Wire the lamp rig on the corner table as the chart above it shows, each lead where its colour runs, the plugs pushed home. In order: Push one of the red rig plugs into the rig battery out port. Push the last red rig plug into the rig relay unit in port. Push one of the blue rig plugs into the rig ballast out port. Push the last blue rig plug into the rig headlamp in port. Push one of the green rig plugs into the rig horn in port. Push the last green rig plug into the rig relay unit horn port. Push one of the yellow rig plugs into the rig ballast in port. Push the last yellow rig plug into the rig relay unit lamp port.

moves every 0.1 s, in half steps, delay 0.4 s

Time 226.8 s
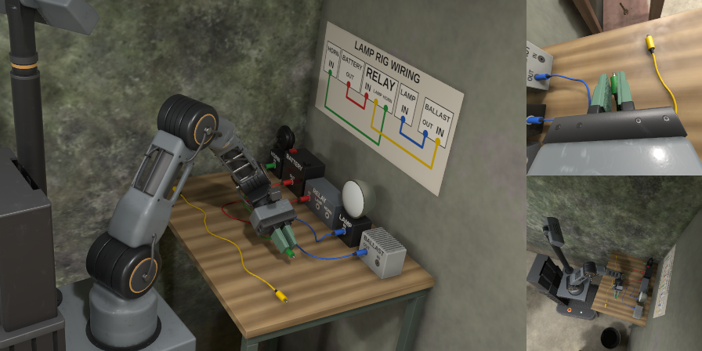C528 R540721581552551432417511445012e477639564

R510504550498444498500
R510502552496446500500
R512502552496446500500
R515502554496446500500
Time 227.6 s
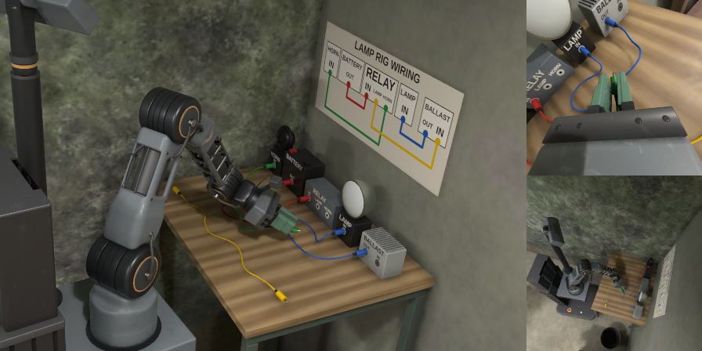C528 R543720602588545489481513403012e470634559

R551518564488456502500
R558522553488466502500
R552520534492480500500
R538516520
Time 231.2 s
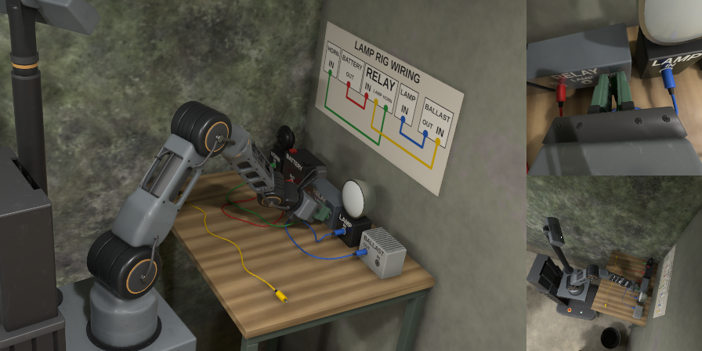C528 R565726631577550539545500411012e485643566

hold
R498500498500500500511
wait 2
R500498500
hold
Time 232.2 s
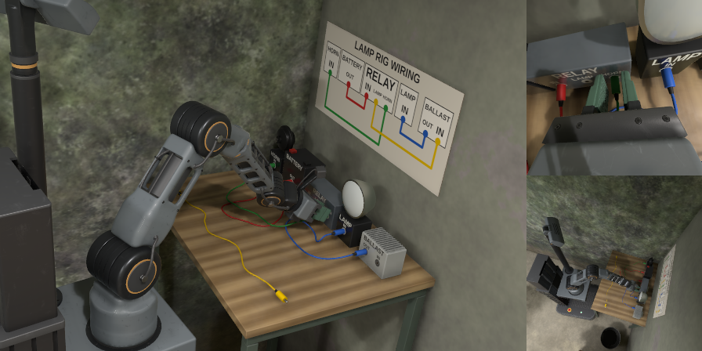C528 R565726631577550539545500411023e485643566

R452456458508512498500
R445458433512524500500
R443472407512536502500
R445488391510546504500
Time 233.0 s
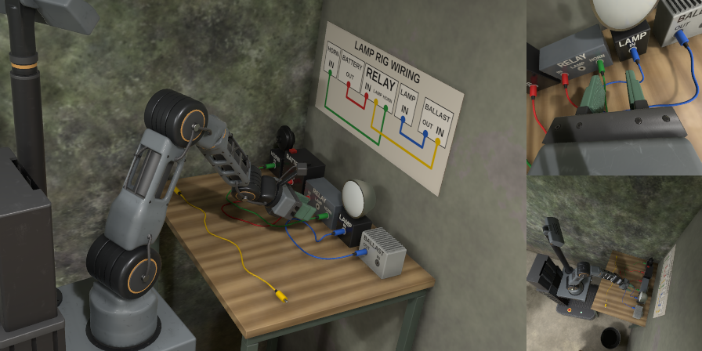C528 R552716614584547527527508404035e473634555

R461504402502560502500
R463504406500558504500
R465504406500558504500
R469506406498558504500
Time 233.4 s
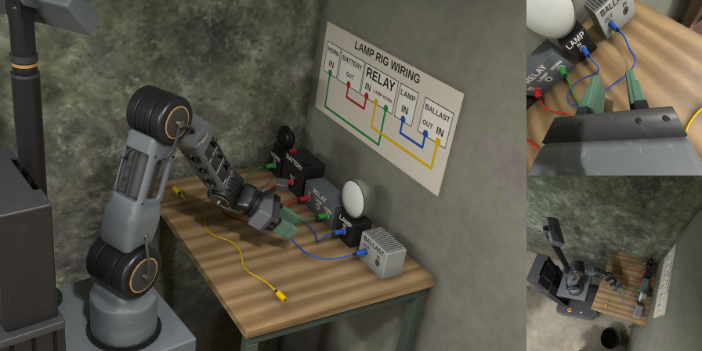C528 R542716592588548496488514402035e466630548

R475512408494558506500
R483522416490556510500
R495532432490548510500
R506536450490538510500
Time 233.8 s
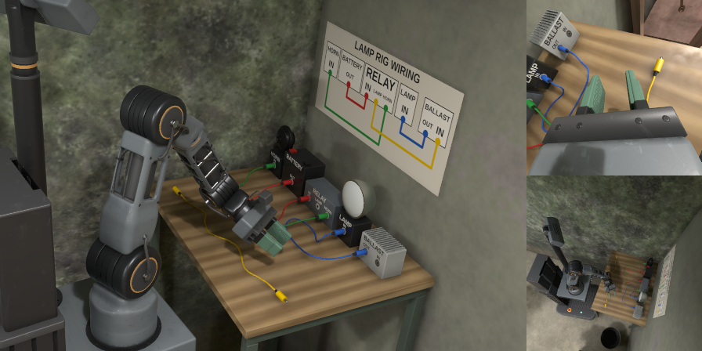C528 R535717572578550462449514415035e463629545

R512534466490526508500
R510526482494516506500
R504514492
hold
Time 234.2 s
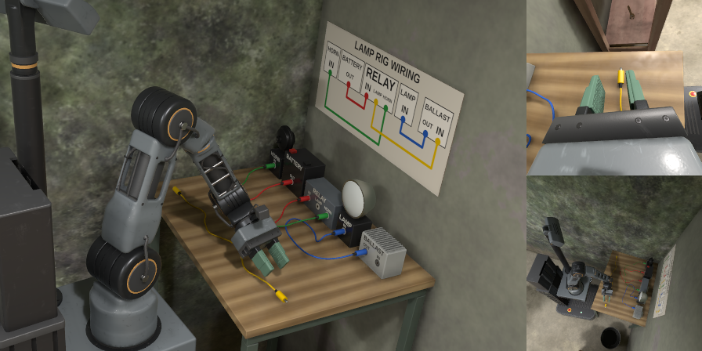C528 R532722556556551434422505438035e468630548

hold
hold
hold
hold
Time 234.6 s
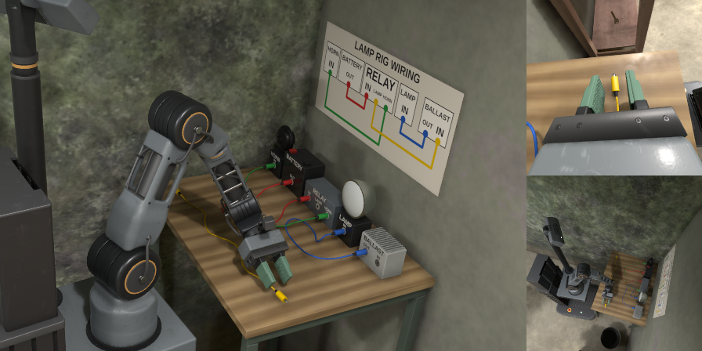C528 R534727552547550427416500446035e475634553

hold
R508510494
R514522490
R512526492
R504522496500500500493
R500514500
R500508500
R500504500
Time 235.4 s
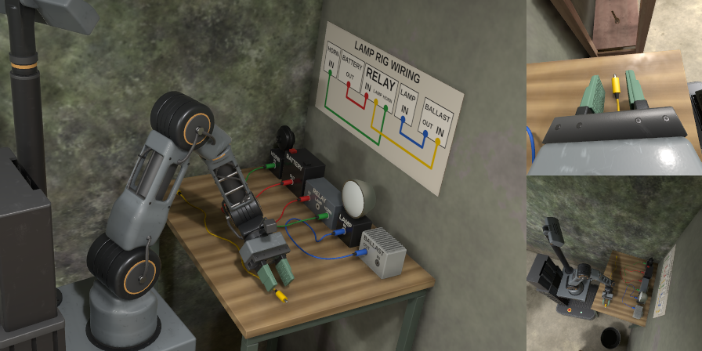C528 R535729551547550427416500446035e477635554

hold
hold
R500500500500500500471
hold
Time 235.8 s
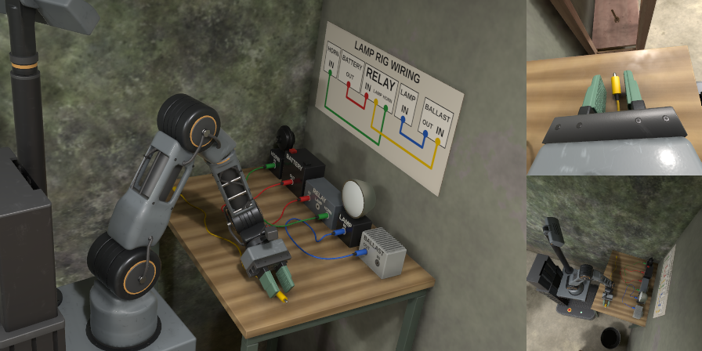C528 R536732551547550427416500446028e479636555

hold
hold
hold
hold
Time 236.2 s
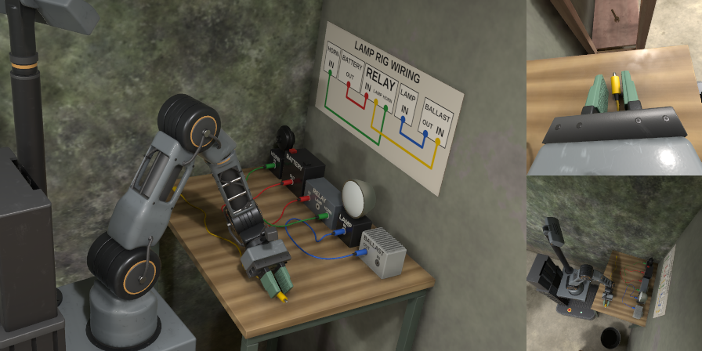C528 R536732551547550427416500446020e480636555

R500482500502498496500
R500462500506492492500
R506448504508480488500
R516448510506466486500
R530458520502456486500
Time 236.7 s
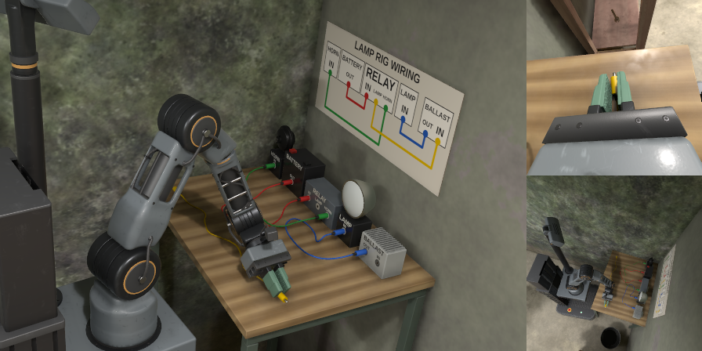C528 R536732551547550427416500446012e480636555

R544472528498450488500
R552486530494446492500
R554498531490446496500
R554502531488446500500
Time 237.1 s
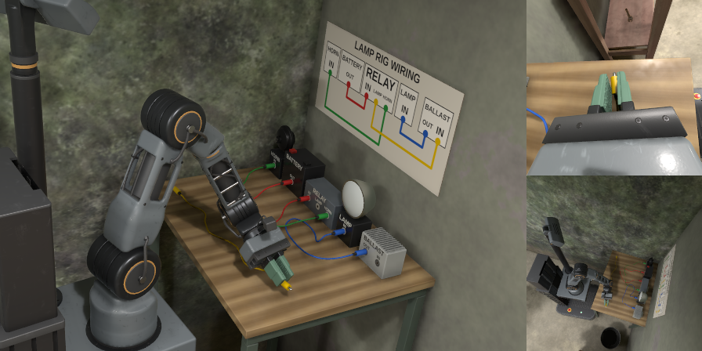C528 R538723552560549437424509435012e471631548

R558504533488446502500
R558504533486446502500
R560504533484446502500
R562504533482448504500
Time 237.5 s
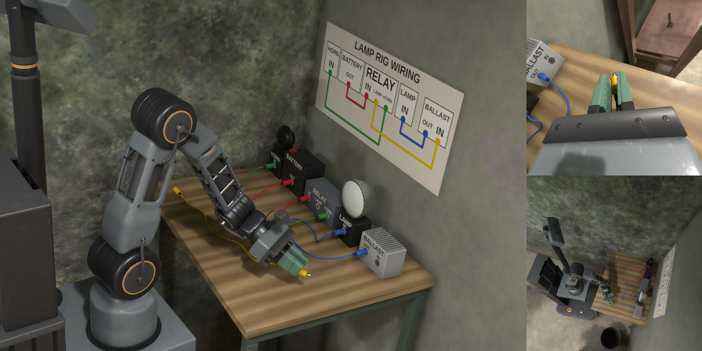C528 R547719558582543462454510412012e469630544

R566506533480448504500
R570510535476450504500
R572514535474452504500
R572518533474460504500
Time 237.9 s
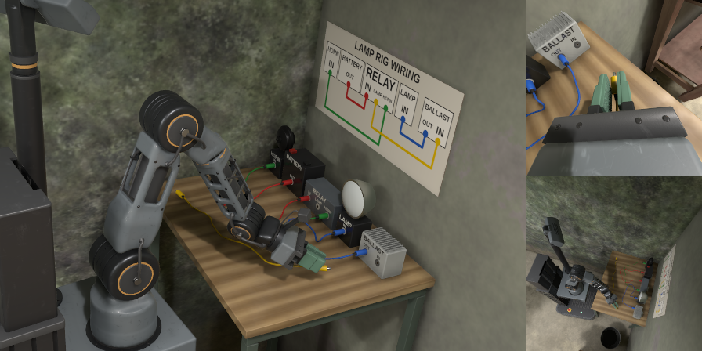C528 R559720565590542491490500400012e473630543

R568520529478466502500
R554520523484478500500
R536516514492488500500
R520508508496494500500
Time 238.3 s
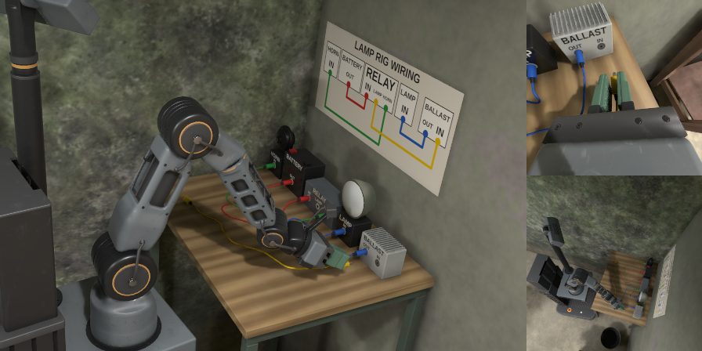C528 R573722573588545517526484405012e481633543

hold
hold
hold
hold
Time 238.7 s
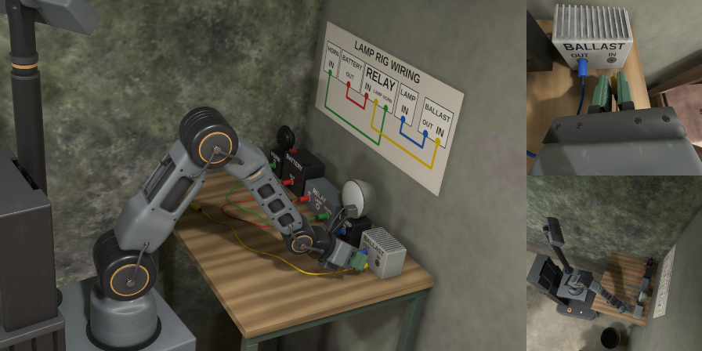C528 R584725578584548526542473414012e490638544

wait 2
R506500502
R510500506
R512502508
R510500508
R512500506
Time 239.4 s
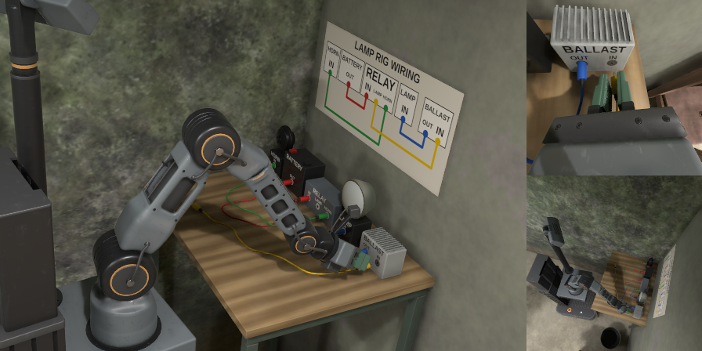C528 R585726578583548527543472414012e491639544

R512500506
R512500506
R510500506
R510498506
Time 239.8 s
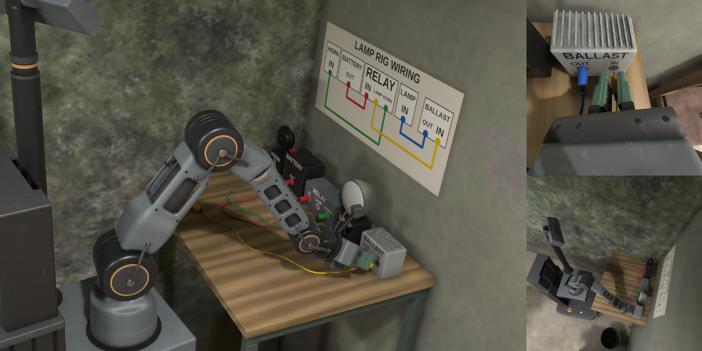C528 R588726580583548526543472414012e492640545

R514498506
R516498506
R518498506
R522498508
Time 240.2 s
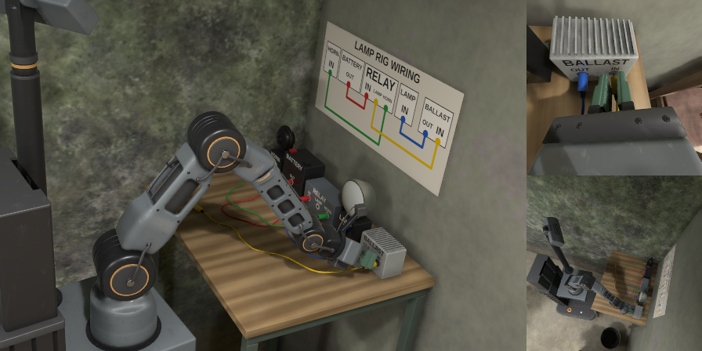C528 R589726581583549526543472414012e494641546

R520498508
hold
hold
R508498502
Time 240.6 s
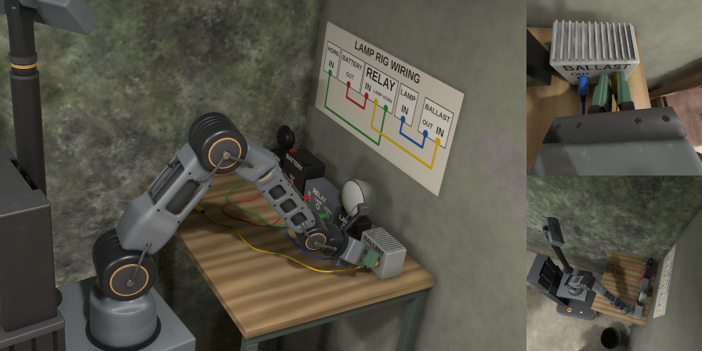C528 R591726582583549526544473414012e495641546

R498498498
hold
R498500498
hold
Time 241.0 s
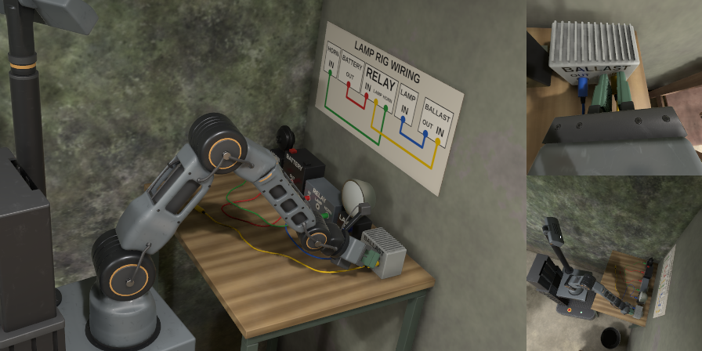C528 R591726582583550526544473414012e495641546

hold
R498500498500500500511
hold
hold
hold
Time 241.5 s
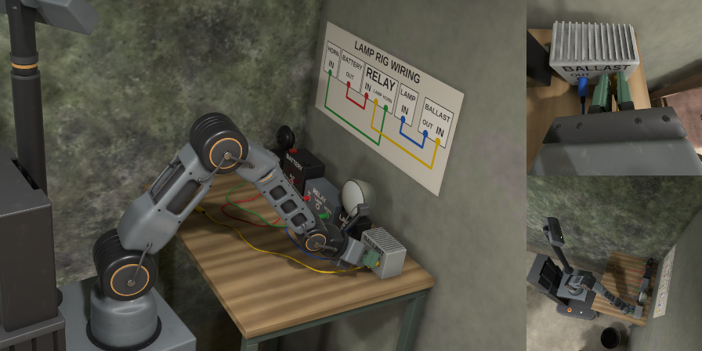C528 R591726582583548527543472414012e495641546

hold
hold
R492492500500500500513
R480478498
R458462502496496500500
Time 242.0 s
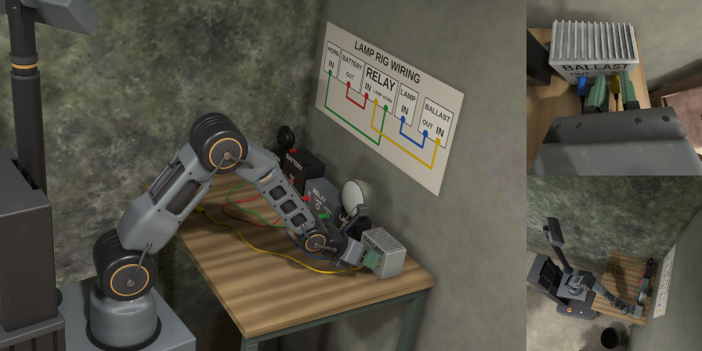C528 R591726581583548527543473414023e495641546

R436454509490490504500
R414458523484482510500
R398472539480474514500
R389486553476466520500
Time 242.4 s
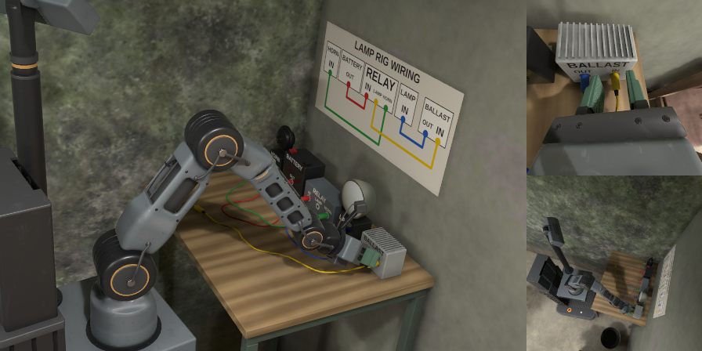C528 R588723581583548527544472414036e492640546

R387492559476460522500
R395496557478458522500
R404498551482456522500
R412498551486454522500
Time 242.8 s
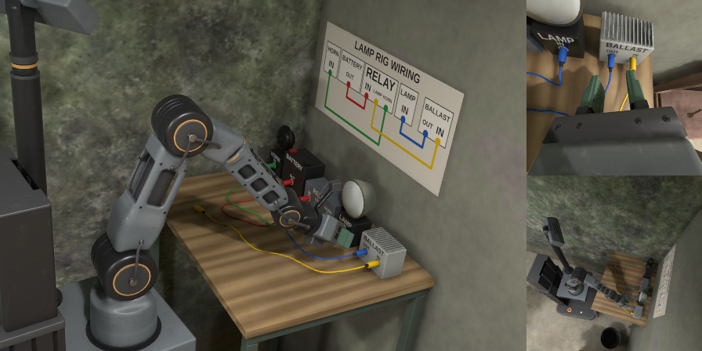C528 R569716587575557532558466426036e477632542

R411498553492450522500
R414500551496448522500
R414500549500446520500
R416500549504446520500
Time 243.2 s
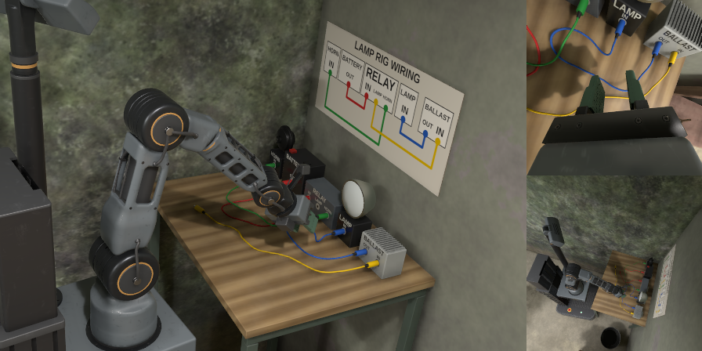C528 R548715597554573542581467452036e465628538

R418502547510446520500
R420504547514448520500
R420504547516448518500
R420504549520448518500
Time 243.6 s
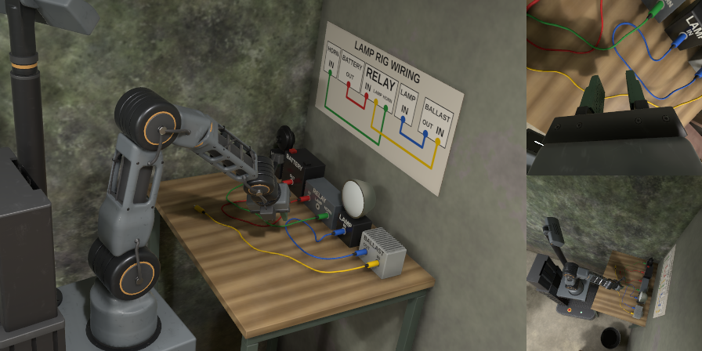C528 R530715607526580554597478486036e462627537

R418506549522448518500
R416510551524450518500
R411514555526452518500
R413520557526456520500
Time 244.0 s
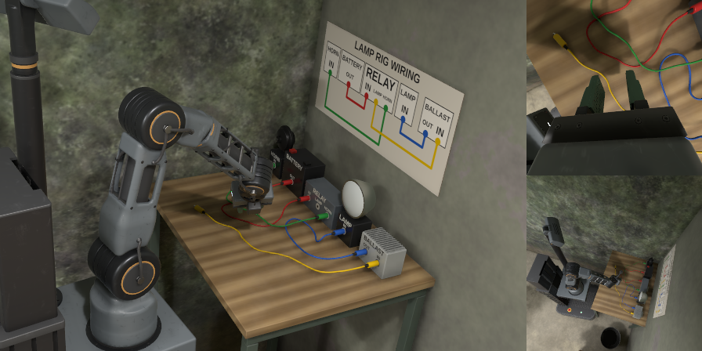C528 R513715616493576565597490521036e463628539

R427532553520462518500
R444542545514470516500
R464540534508480514500
R482530522502490508500
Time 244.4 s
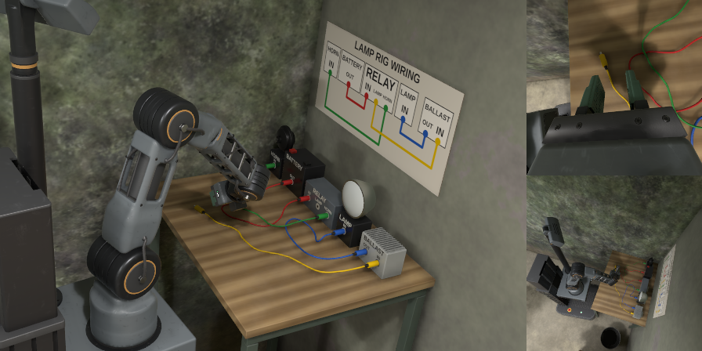C528 R494717627461561569585496552036e469630546

R494516508500496504500
R498506502
hold
hold
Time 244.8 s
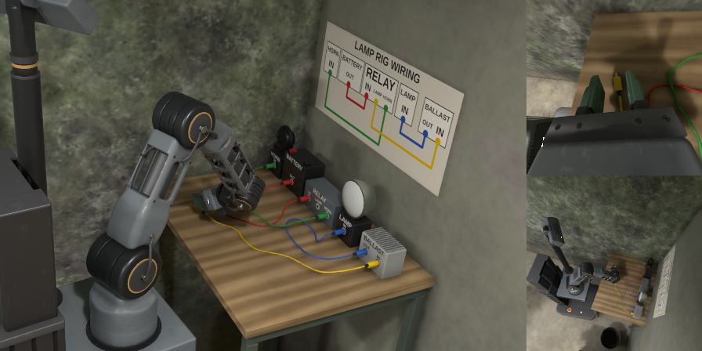C528 R484725636442551564574499567036e477636559

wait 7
R498510504
R496520508
R496524508
R498520504500500500492
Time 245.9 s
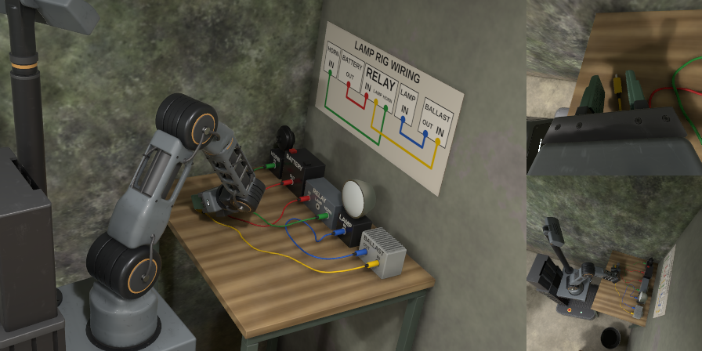C528 R484726636441550563573500568036e478638561

R500514500
R502508500
hold
R500502500
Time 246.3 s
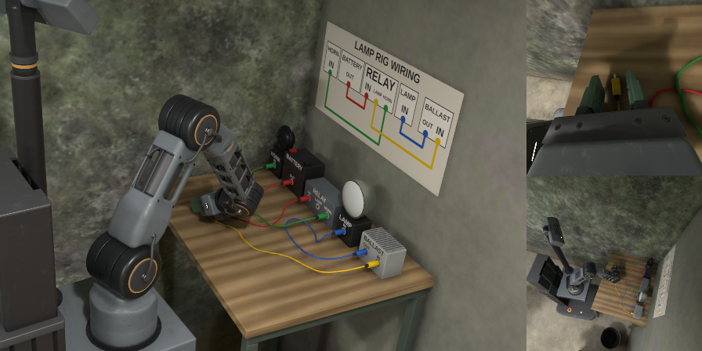C528 R483730637441550563573500568036e479639563

R500500500500500500472
hold
R500500500
hold
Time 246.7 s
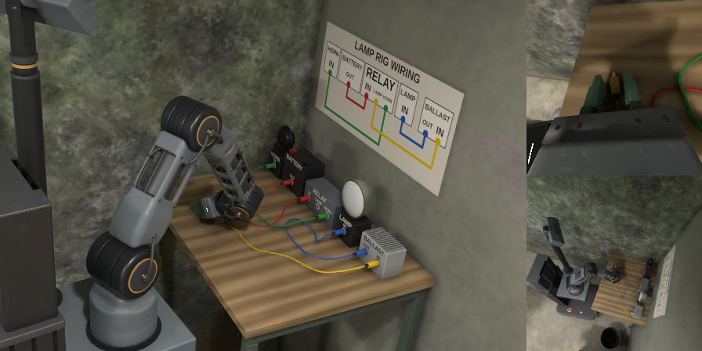C528 R483732637441550563573500568028e480640564

hold
hold
R500480500502502496500
R504458498502506492500
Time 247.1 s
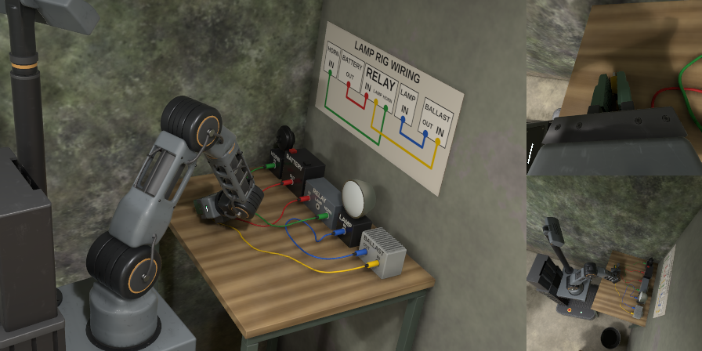C528 R483732637441550563573500568012e480640564

R518440496498518486500
R538438492492530484500
R556452491484540486500
R566474491480546488500
R568488495480552492500
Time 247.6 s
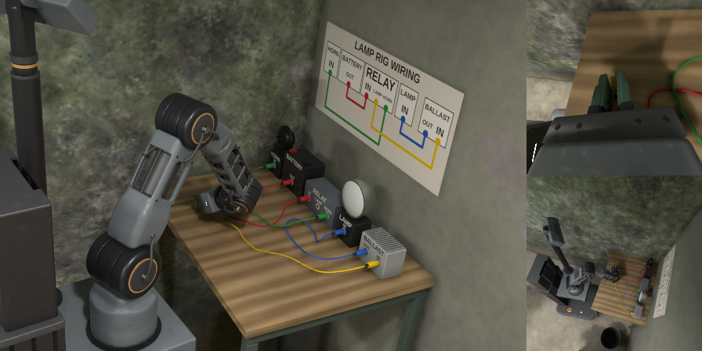C528 R484726637445552566576497565012e478638562

R566494493482554494500
R564498493484554494500
R562500495486554494500
R560500497490556496500
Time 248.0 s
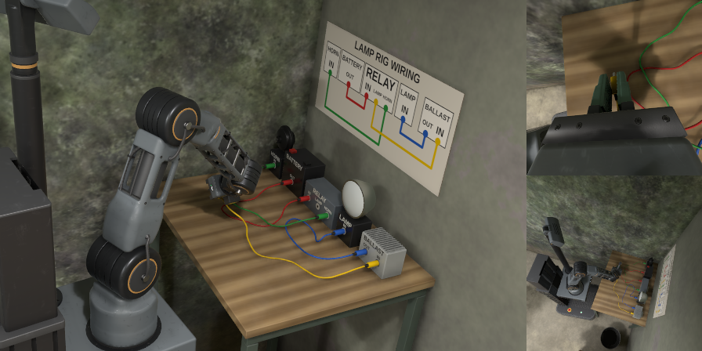C528 R496718636472564572591495541012e470632551

R560502497494556496500
R562504497498556494500
R562504497502556494500
R562504497504556494500
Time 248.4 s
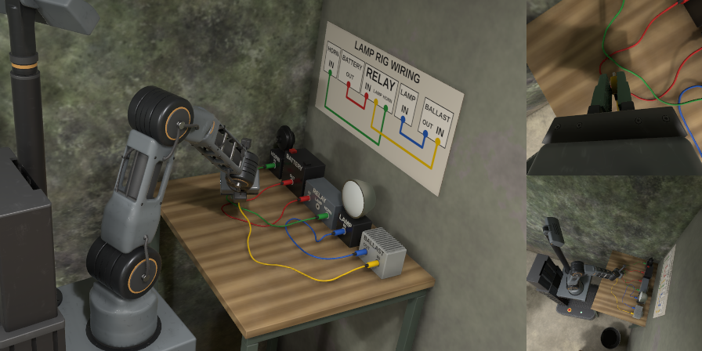C528 R509717634502572569600494503012e467630547

R562504497508554494500
R566506497512554492500
R570506499516554490500
R574510505520552488500
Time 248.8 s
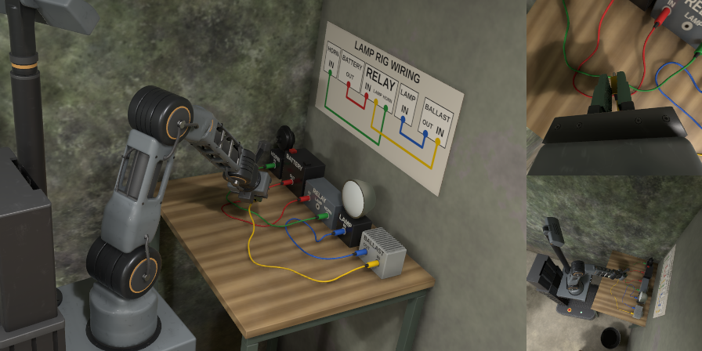C528 R522718634531572562593491464012e466630548

R578518509520548488500
R578524517520542488500
R570526521518534488500
R554524521514524490500
